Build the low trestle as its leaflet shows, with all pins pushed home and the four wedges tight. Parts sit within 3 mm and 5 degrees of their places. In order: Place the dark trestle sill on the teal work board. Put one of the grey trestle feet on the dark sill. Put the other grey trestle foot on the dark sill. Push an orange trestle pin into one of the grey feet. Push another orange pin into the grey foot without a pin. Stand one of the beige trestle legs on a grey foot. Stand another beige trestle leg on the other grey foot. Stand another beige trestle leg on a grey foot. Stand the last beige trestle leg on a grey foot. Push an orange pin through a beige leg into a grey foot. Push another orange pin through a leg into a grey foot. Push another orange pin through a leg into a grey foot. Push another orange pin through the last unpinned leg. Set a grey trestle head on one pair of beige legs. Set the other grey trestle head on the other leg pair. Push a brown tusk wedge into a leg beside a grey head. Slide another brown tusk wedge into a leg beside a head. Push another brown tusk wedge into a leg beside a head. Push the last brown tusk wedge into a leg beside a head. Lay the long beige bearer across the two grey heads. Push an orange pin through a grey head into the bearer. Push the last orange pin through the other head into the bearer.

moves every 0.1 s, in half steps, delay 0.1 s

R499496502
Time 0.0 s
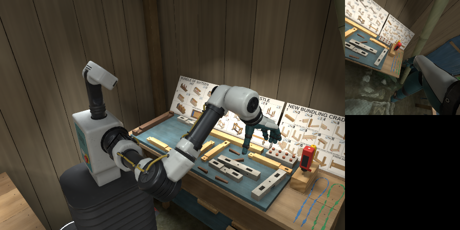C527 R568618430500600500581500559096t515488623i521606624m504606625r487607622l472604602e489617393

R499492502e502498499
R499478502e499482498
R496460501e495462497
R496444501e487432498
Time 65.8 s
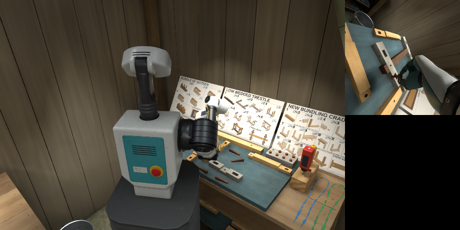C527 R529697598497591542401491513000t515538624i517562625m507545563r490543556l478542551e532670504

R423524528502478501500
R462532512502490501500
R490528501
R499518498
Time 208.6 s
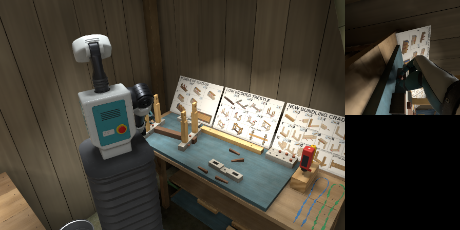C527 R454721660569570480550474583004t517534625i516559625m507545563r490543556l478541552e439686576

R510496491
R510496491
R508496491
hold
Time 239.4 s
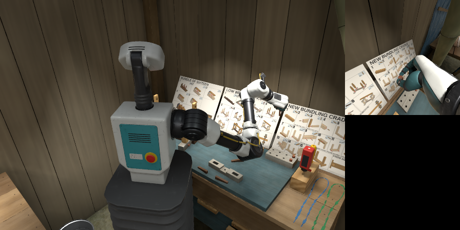C527 R637651565524588540594488469003t516533625i516558626m507545563r490543556l478542551e573663502

R411488573437474505500t502515495i503485494
R400494568434472503500t502516495i503484494
R395494555436474503500t501511496i501489496r500501499l500500499
R398496542442476503500t501508497i501492497
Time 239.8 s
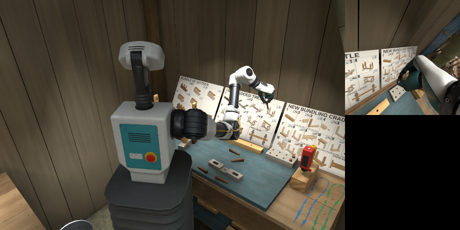C527 R620649578518598502598483493003t516534625i516558626m507545563r490543556l478542551e554655526

R414496526455480503500t501509497i501491497
R433496514467486502500l501500500
R462496505482492501500t501509498i501492498r499499501l501500501
hold
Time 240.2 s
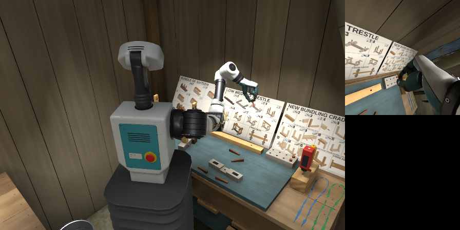C527 R604649582518595476598484510003t516533624i516558626m507545563r490543556l478542551e544652532

hold
hold
hold
hold
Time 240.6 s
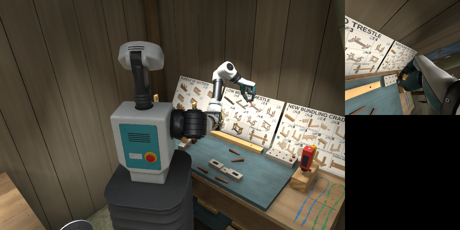C527 R604649582517595475598485511003t516534624i516559626m507545563r489543557l478542551e544652533

hold
R495496497
Rt501508498i502490497m500500501
hold
R497498497
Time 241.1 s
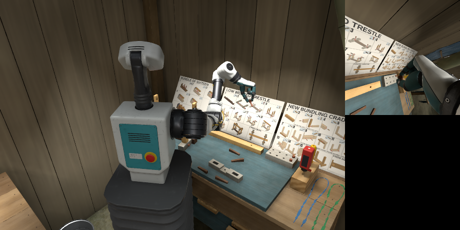C527 R603649582517595475598485511003t517533625i516558626m507545564r489543557l478542551e543652533

hold
hold
B501502503
B504510515
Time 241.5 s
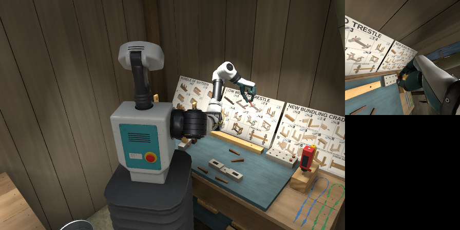C527 R603649582517595475598485511003t517533625i516558626m507545564r489543557l478542551e543652533

B508521532
B512532548
B514540559
B515544564
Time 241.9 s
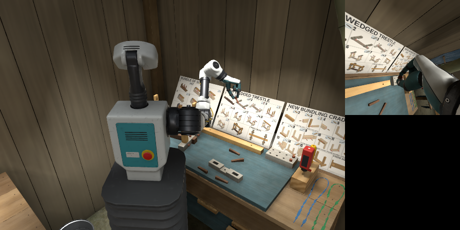C527 R575649605520595478596485524003t517533625i516558626m507545564r489543557l478542551e521652548

B515543564
B513537556
B510529545
B507518528
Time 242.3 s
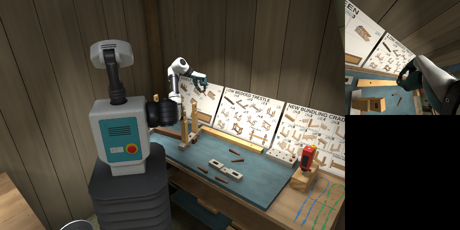C527 R534649629524595481590485540003t517533625i516558626m507545564r489543557l478542551e494653563

B504507513
Ri501491497 B505506514
B512514528
B520523544
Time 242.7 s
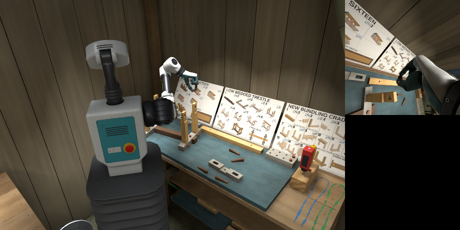C527 R525649635524596483588486545003t517533625i516558626m507545564r489543557l478542551e484652569

R473494508t501510497i501490496 B525530557
Rm500500499 B527534564
Rt501509498i501491497 B528535565
B525531559
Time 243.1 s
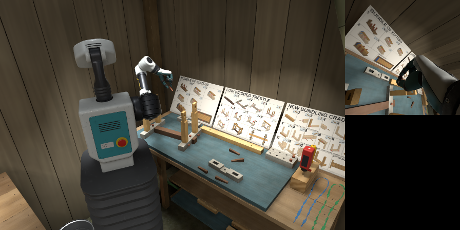C527 R475649657528595487578485561003t517533625i516558626m507545563r489543557l478542551e450652583

B520525548
B514517533
B506507515
hold
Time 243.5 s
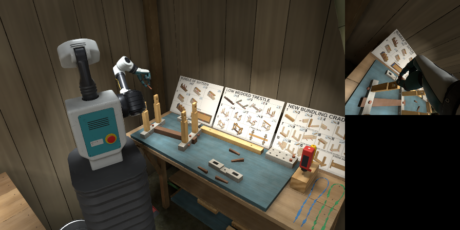C527 R449649664529595491571485568003t517533625i516558626m507545563r489543557l478542551e433653589

hold
hold
hold
Rt500508497m500500501
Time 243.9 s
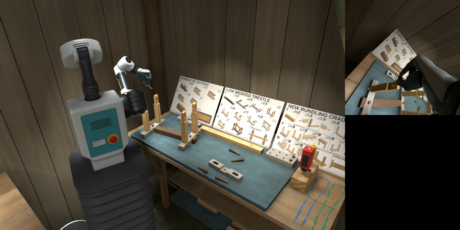C527 R451649664529595491572485568003t517533625i516558626m507545563r489543557l478542551e433652589

hold
hold
hold
hold
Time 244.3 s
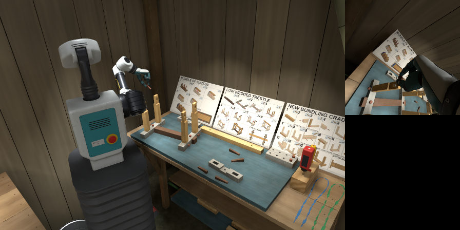C527 R450649664529595491572485568003t517533624i516558626m507545564r489543557l478542551e432652589

hold
R473498485489494493500
R446508473478488484500
R428542455470484478500
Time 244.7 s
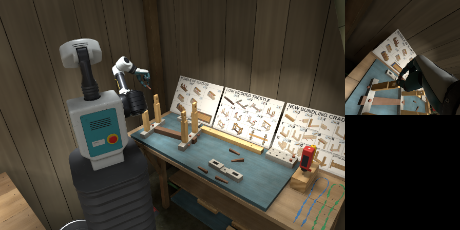C527 R446650662534593486568487572003t516533624i516558626m507545564r489543557l478542551e429652588

R427580445468484478500
R444614446471486482500t500509498
R461630453479490486500m500500499
R471640461484492490500
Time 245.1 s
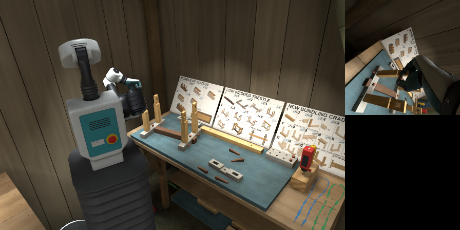C527 R435669652547584473560492580003t516533625i516558626m507545564r489543557l478542551e422663577

R474640462485494492500
R474642462485494492500
R474640462487494491500
R476638463489492493500
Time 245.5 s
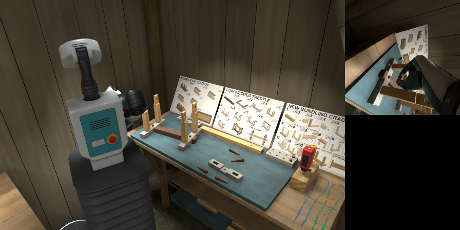C527 R430698645554578467556497583003t516533625i516558626m507545563r489543557l478542551e421672568

R481630466489494493500
R491600471493496496500
R502564480496498499500t501510497i502489496
R509534487t501512497i502488496
